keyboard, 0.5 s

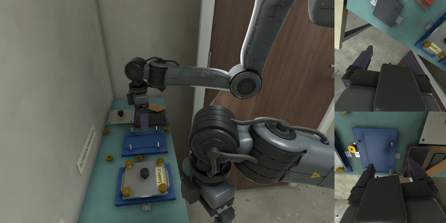R -108 425 630, 0 100 0, -33 0 94, 94. L 70 387 223, 0 100 0, -47 0 88, 94. Base. Camera 517, 0 53 85, 100 1 0

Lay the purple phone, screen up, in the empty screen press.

R> d15 f19 w94 e12
